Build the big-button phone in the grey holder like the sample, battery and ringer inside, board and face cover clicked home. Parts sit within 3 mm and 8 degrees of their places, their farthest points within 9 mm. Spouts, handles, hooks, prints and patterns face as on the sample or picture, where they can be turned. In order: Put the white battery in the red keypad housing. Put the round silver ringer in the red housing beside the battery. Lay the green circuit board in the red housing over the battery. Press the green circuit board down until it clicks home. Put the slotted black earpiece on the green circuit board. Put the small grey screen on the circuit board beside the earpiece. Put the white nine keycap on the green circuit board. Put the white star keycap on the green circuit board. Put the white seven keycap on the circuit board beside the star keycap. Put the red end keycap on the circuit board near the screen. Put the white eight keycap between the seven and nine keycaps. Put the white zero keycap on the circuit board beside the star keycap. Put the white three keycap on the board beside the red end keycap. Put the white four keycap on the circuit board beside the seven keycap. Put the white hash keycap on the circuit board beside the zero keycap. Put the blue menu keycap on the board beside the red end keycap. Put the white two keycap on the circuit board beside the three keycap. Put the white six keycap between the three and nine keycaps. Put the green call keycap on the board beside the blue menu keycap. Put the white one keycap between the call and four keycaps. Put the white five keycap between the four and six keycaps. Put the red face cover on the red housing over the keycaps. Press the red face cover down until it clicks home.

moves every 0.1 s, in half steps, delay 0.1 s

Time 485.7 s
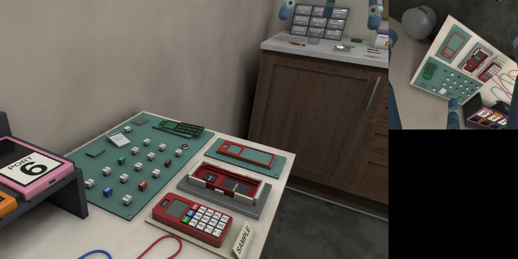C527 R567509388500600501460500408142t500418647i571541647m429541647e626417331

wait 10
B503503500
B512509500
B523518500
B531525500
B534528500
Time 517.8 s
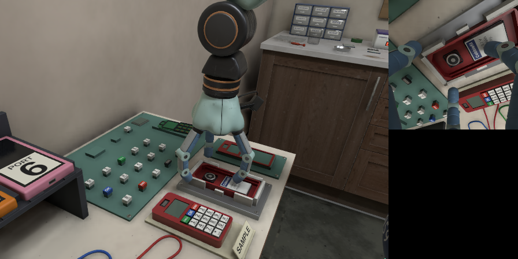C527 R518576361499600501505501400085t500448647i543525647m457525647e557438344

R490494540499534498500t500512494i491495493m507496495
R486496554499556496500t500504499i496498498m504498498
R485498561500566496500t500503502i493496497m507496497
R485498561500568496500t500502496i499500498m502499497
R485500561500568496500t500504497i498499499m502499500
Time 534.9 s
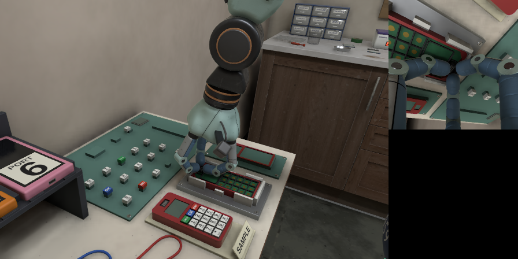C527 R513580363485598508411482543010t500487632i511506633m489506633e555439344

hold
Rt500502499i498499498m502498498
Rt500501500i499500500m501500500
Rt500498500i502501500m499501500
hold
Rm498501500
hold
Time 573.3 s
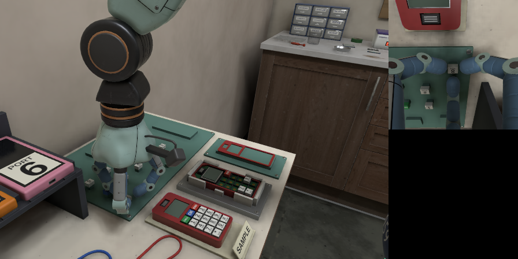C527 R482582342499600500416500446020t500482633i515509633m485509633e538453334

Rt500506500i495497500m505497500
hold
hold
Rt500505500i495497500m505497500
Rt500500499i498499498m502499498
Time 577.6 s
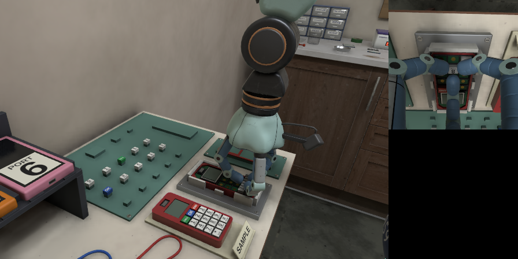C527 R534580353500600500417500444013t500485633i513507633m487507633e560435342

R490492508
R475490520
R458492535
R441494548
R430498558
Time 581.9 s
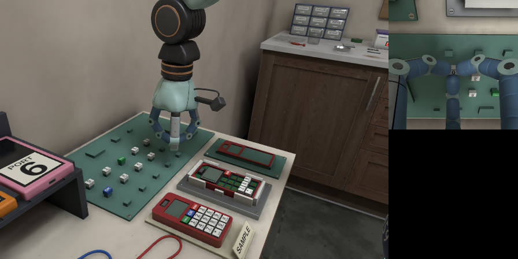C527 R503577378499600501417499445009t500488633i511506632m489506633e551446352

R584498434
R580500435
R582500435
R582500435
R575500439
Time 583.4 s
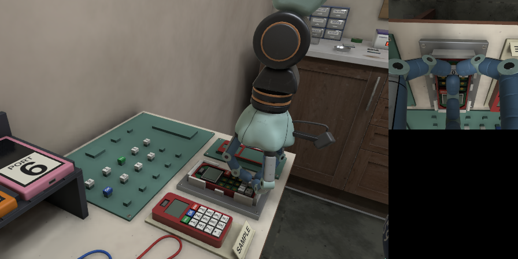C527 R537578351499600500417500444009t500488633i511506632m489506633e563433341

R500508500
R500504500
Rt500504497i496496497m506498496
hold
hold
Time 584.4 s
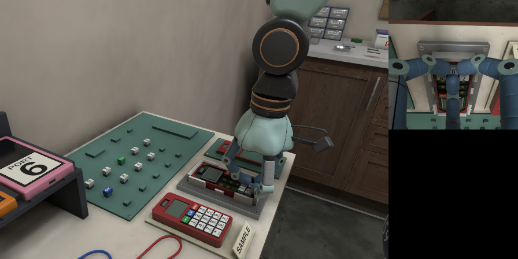C527 R537580351499600500417500444011t500487633i512507633m488506633e561434341

Rt500498500i501501500m499501500
R497498503t500497500i503502500m498502500
R488492507
R470490516i502501500
R448492526
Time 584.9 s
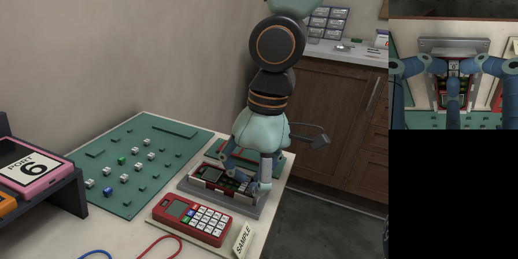C527 R534578353499600500417500444019t500483633i515509633m485509633e561434341

R429496538
R416498544
R413500546
R408500545500502500500
R410500545
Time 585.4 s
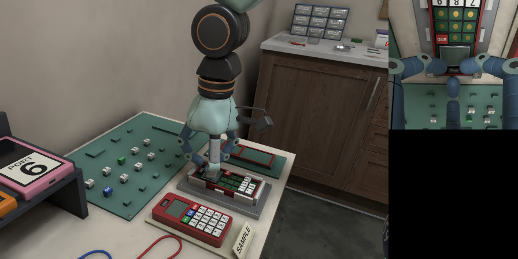C527 R514578363500600500417500444019t500483633i515509633m485509633e555439345

R411500547
R413502546
R423504540501502502500
R441508531
R464512518
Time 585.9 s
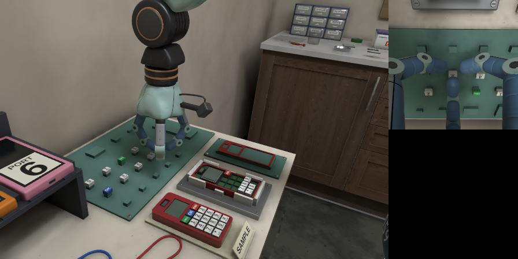C527 R492578375500600500417500445019t500483633i515509633m485509633e545451350

R482512509
hold
hold
R500500500
hold
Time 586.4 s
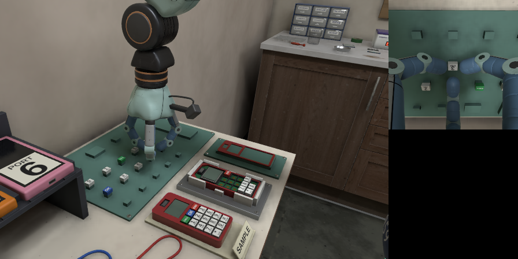C527 R488580376500600500416500445019t500483633i515509633m485509633e543455351

R500504500
R500508500
R500510500
R500510500
R500508500
hold
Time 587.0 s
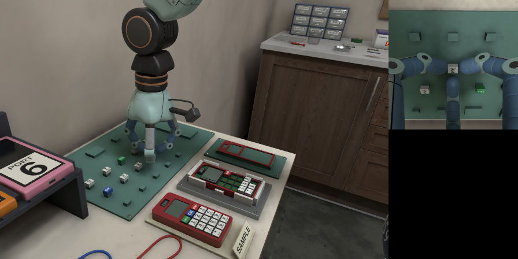C527 R488582377500600500416500445019t500483633i515509633m485509633e542456352

hold
Rt500505500i496498500m504498500
hold
Rt500505500i496498500m504498500
Rt500504500i495497500m504497500
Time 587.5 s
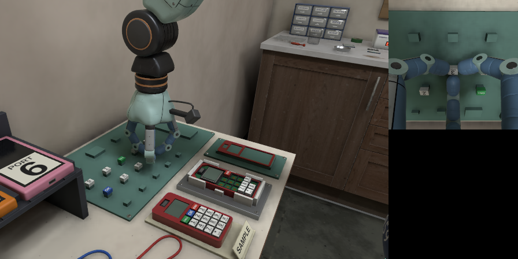C527 R488582377500600500416500445012t500487633i512507633m488507633e542456352

Rt500504500m504497500
Rt500500499i499500499m501500499
Rt500502498i496498497m504498497
Rt500504496i494497494m506497494
Rt500504497i494497495m506497495
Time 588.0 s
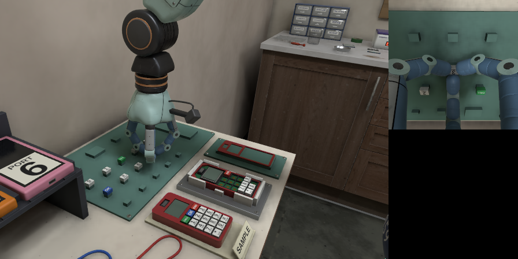C527 R488582377499600500416500445009t500488633i511506633m489506633e542456352

Rm506497496
Ri494497496
hold
hold
R504488499
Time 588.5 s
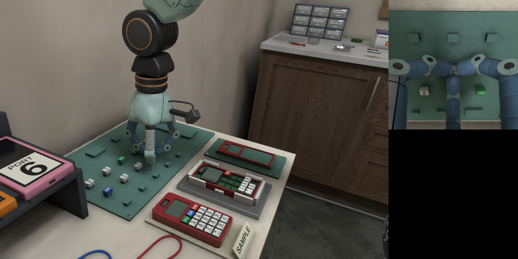C527 R488582377500600500416500445009t500488632i511506633m489506633e542456352

R511478496
R537474486
R563474474
R582482467
R595494462
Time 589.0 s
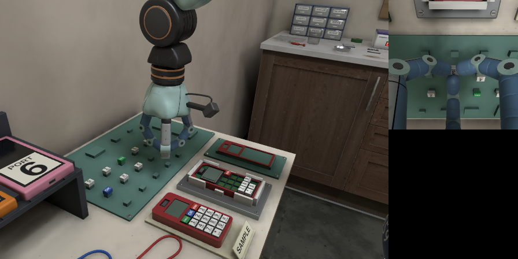C527 R498577372499600500416499445009t500488632i511506633m489506633e547449349

R598500461
R596500460499498498500
R590500462
R582502467
R558504478
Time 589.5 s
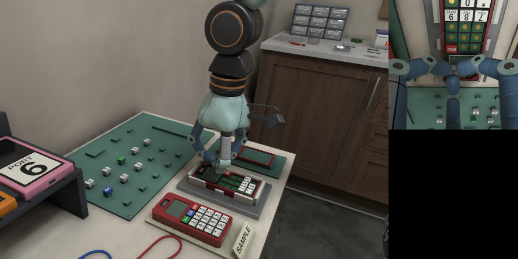C527 R523577362499600500417499444009t500488632i511506633m489506633e558437345

R533506485
R514504492
hold
hold
hold
R498504501
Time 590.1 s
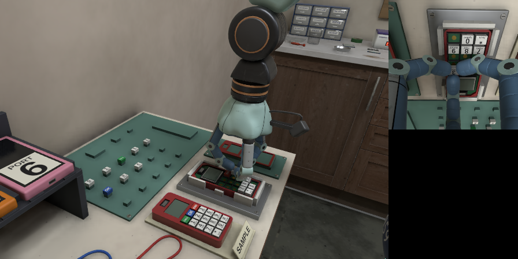C527 R530577359500600500417500444009t500488632i511506633m489506633e561435344

R500510500500502500500
R500510500
R500508500
R500506500
hold
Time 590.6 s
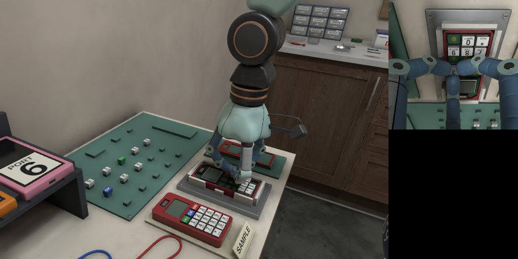C527 R530579359500600500416500445009t500488632i511506633m489506633e559436345

hold
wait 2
Rt500502499i497498498m503499498
Rt500501500i499500500m501500500
Rt500498500i502501500m498501500
Rt500497500
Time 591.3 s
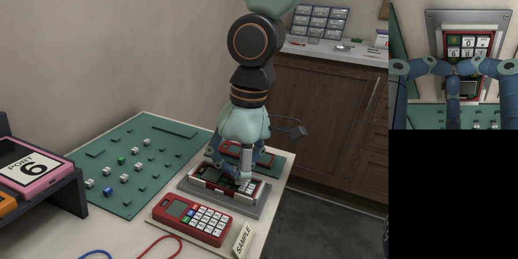C527 R530580359500600500416500445009t500488633i511506633m489507633e559437345

Ri502501500
Rt500498500
R494496502t500496500i503502500m497502500
R484492504t500497500
R463490505m498501500
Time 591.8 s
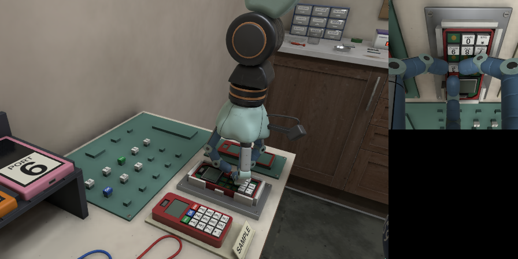C527 R529579360500600500416500445017t500484633i514508633m486508633e559437345

R437492509
R415496513
R401498516
R395500516501498502500
R395500516
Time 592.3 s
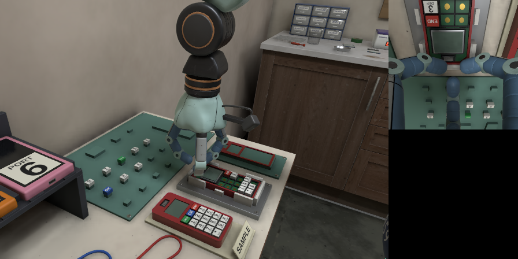C527 R508577363500600500417500445020t500483633i516509633m485509633e553441345

R399502517
R408504516
R428508512501498502500
R455512506
R478512504
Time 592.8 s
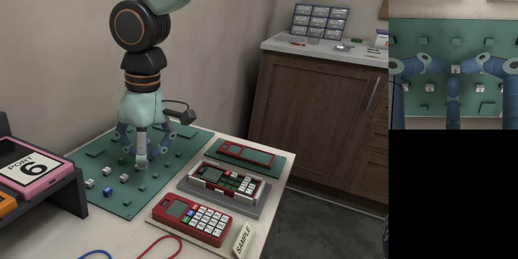C527 R485579367500600500417500444020t500483633i516509633m485509633e542453346

hold
hold
hold
R500506500500502500500
R499512498
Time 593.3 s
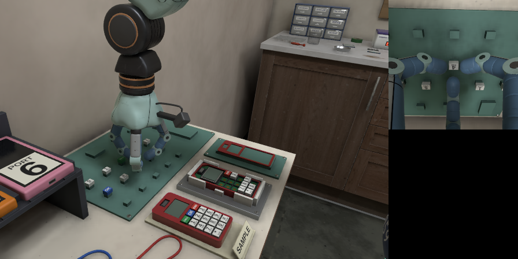C527 R483580367499600500417500444020t500483633i516509633m485509633e540455346

R499514498
R500510500
hold
hold
R498500501500502500500t500505500i495497500m505498500
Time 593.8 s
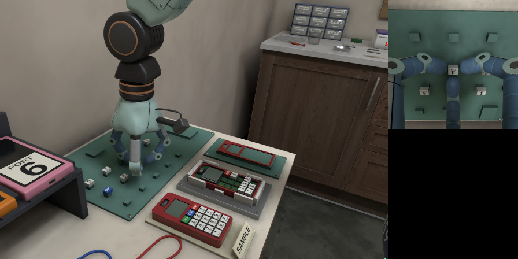C527 R483582367499600500417500444020t500483633i516509633m485509633e539457347

hold
R500500500t500505500m505497500
Rt500504500i495497500m505497500
Rt500504500i495497500m504497500
Rt500501499i498499498m502499498
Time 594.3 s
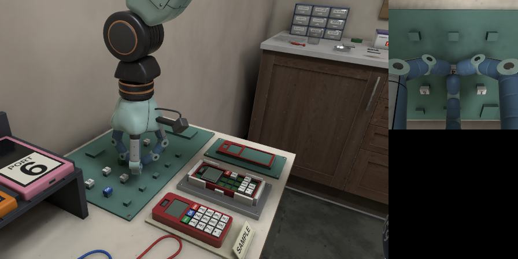C527 R483582367499600500416500445009t500488633i511506634m489506634e539457347

Rt500503496i495498495m505497495
Rt500504496i494497494m506496494
Rt500504497i494497496
Rm506497496
hold
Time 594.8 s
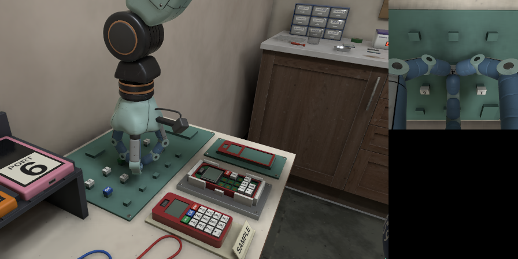C527 R483582367499600500416500445009t500487633i511506633m489506633e539457347

hold
R502492499
R507480497
R526472490
R549470483
R572478475
R587490469
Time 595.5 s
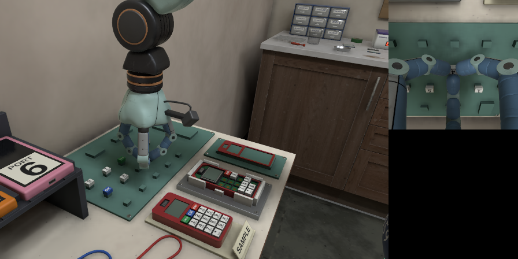C527 R488577365499600501416500445009t500487633i511506633m489506633e544450345

R591498468
R589498469
R591500468
R589500469
R579502472
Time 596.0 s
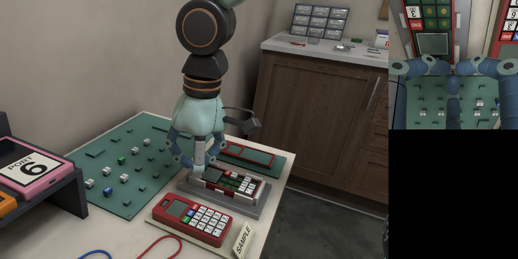C527 R513576356499600501416499445009t500487633i511506633m489506633e555439341

R568504476
R549506483
R529506491
R511504496
hold
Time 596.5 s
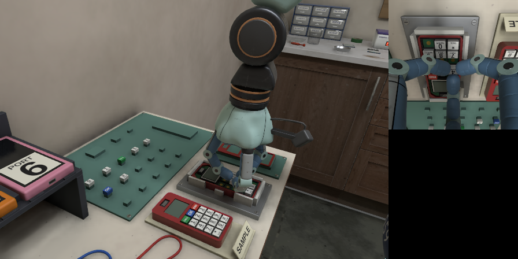C527 R529577351499600500416499445009t500487633i511506633m489506633e560434340

R500500500
hold
R500502500
R500506500
R500510500
R500510500
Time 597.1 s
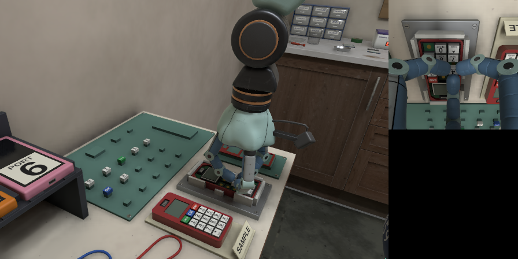C527 R529578351499600500416500445009t500487633i511506633m489506633e560435340

R498508501
R497506499
R500502500
hold
hold
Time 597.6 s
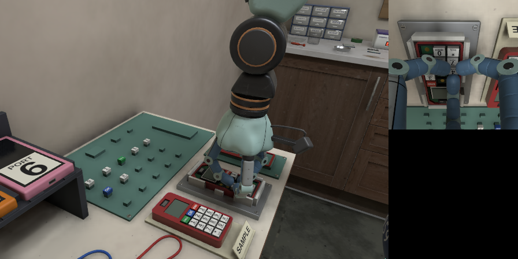C527 R529580351499600500416500445009t500487633i511506633m489506633e558436340

Rt500503498i496498497m504497497
Rt500501499i499499499m502499499
Rt500499500i501501500m499501500
Rt500497500i502501500m497502500
hold
Ri502501500m498501500
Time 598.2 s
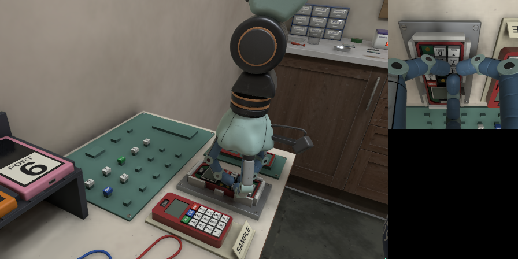C527 R529580351499600500416500445011t500486633i512506633m489507633e558436340

Rt500497500i503502500m497501500
R492494501m498501500
R481488501
R459488505
R439492508
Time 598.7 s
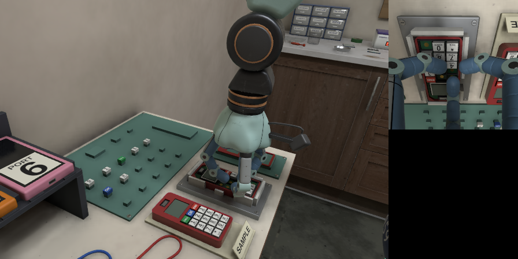C527 R527578351499600500416500445019t500482633i515509633m485509633e559435340

R418496510
R408500511
R404500511
R404500511
R402500511
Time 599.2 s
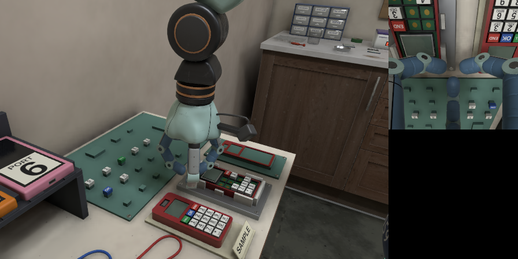C527 R506577354500600500416500445019t500482633i515509633m485509633e551442340

R406500512
R412504512
R429510510
R453514505
R474514504
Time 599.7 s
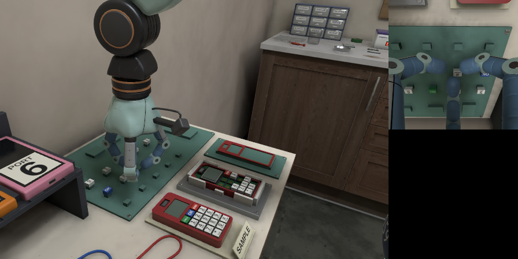C527 R480578357500600500416500445019t500482633i515509633m485509633e539455341

R490508502
hold
hold
hold
R500506500
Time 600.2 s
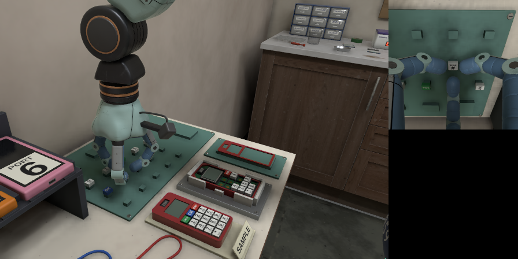C527 R478580357500600500416500445019t500482633i515509633m485509633e538456341

R500512500
R500512500
R500510500
hold
hold
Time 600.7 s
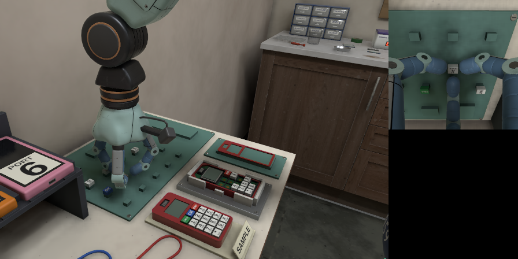C527 R478582357499600500416500445019t500482633i515509633m485509633e537457342

Rt500506500i495497500m505497500
hold
hold
Rt500505500i495497500m505497500
Rt500500499i499500500m501500500
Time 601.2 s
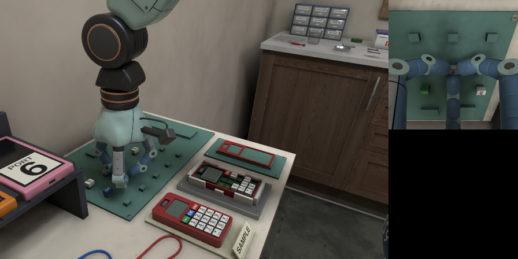C527 R478582357499600500416500445010t500487633i511506633m489506633e537458342

Rt500502498i496498497m504498497
Rt500504496i494497494m506496494
Rt500504497i494497495
Rm506497496
hold
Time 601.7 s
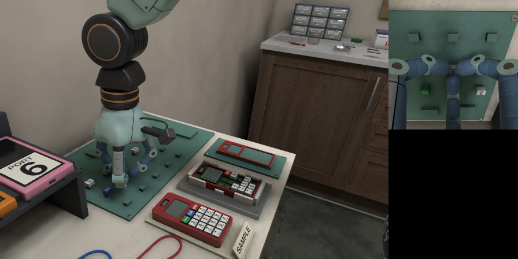C527 R478582357499600500416500445009t500487633i511506633m489506633e537457342

hold
R504488500
R513476500
R542470499
R574472498
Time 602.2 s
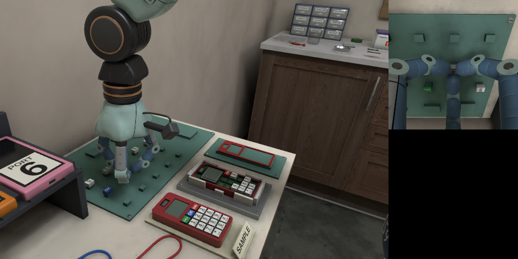C527 R480579357499600500416500445009t500487633i511506633m489506633e538455341

R596480498
R606494496
R609500495
R610500497
R612500496
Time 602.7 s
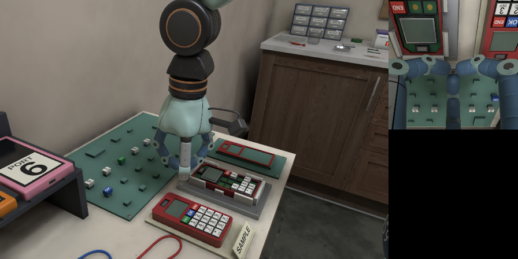C527 R508576356499600500416499445009t500487633i511506633m489506633e551441341

R612500496
R606502496
R593502497i495496496m505496496
R565506497
R540508498
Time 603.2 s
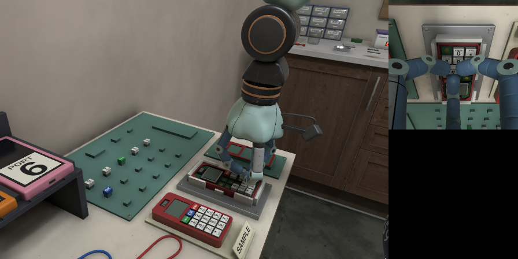C527 R535576355499600500416499445009t500487633i511506633m489506633e563433342

R515506501
R504502500
hold
hold
R500504500
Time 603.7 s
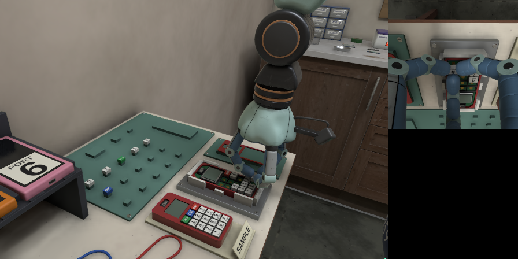C527 R538577355499600500416500445009t500487633i511506633m489506633e564433342

R500510500
R500512500
R500510500
hold
hold
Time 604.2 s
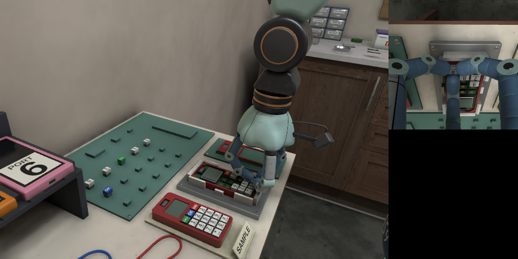C527 R538580355499600500416500445009t500487633i511506633m489506633e562434343

R500500500
hold
Rt500503498i496497497m504497497
Rt500501499i499499499m501499499
Rt500499500i501501500m499501500
Rt500497500i502502500m497501500
hold
Ri502501500m498501500
R498498501t500497500i503501500m497502500
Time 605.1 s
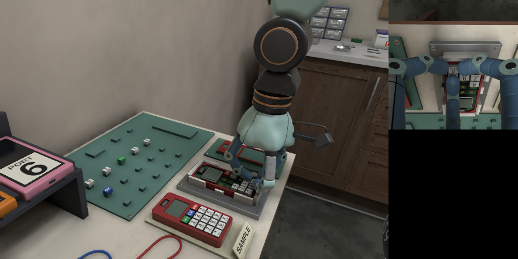C527 R538580355499600500416500445014t500485633i512508633m487507633e562434343

R491494499t500498500i503501500
R480488497
R456488495
R431492492
R413496490
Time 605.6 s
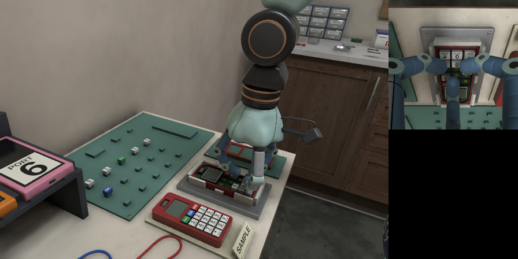C527 R532577354499600500416500445019t500482633i515509633m484509633e562434342

R401498488500502500500
R401500486
R399500487
R400500489
R398500489
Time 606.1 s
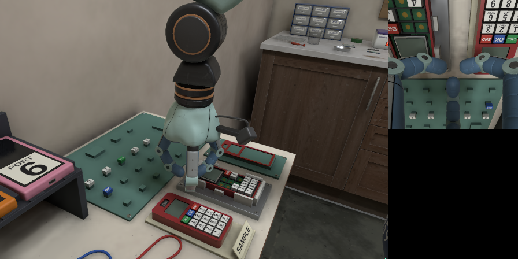C527 R505577351500600501416500446020t500482633i515509633m484509633e552441339

R398500489
R401502488
R410504487
R422508491
R447512495
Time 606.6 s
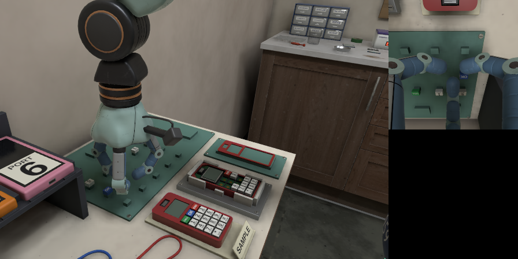C527 R477578348500600500416500446020t500482633i515509633m484509633e538455337

R471516496
hold
R498504501
hold
hold
R500506500
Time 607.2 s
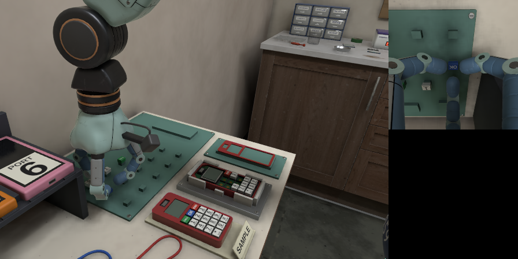C527 R473580347500600500416500446020t500482633i515509633m484509633e535458336

R502512499500498500500
R502512499
R500508500500498500500
R500504500
hold
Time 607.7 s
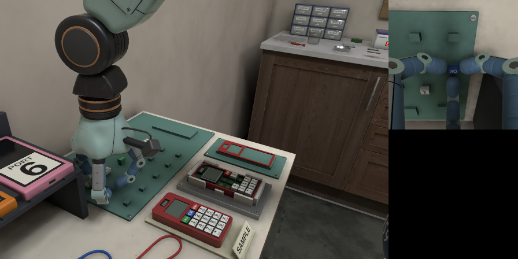C527 R473582347500600500417500445020t500482633i515509633m484509633e535459337

Rt500506500i495497500m505498500
hold
Rm505497500
Rt500505500i495497500m505497500
Rt500504500i495497500m505497500
